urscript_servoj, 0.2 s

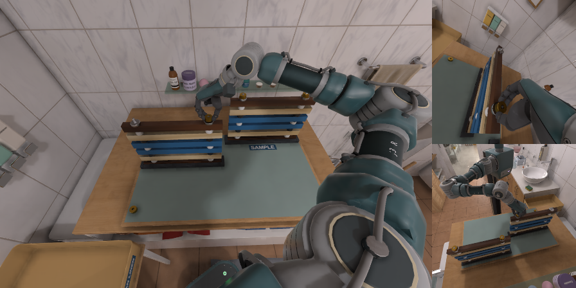R joints 85 77 -77 111 95 -61 -6, 505 -258 1149, 1 0 -100, 77 63 1, 19, tips 16 30 124, 24 64 125, 6 63 125, -11 43 56, -22 42 51. Torso joints 802. Base. Head -32 50. Camera 118 -47 1520, 55 -34 -76, -53 -85 0
servoj([1.4831, 1.3433, -1.3384, 1.9394, 1.6568, -1.0641, -0.1058])
rq_move(206)
set_thumb([0.016, 0.030, 0.124])
set_index([0.024, 0.064, 0.125])
set_middle([0.006, 0.063, 0.125])
set_ring([-0.011, 0.043, 0.056])
set_little([-0.022, 0.042, 0.051])
set_torso([0.802])
set_base([0.000, 0.000, 0.0000])
set_head([-0.5587, 0.8655])

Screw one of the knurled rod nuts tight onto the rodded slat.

servoj([1.4850, 1.3444, -1.3390, 1.9493, 1.6361, -1.0633, -0.0659])
rq_move(246)
set_thumb([0.018, 0.053, 0.116])
set_index([0.022, 0.053, 0.121])
set_middle([0.005, 0.053, 0.121])
set_ring([-0.011, 0.043, 0.055])
set_little([-0.022, 0.041, 0.051])
set_base([0.000, 0.000, 0.0001])
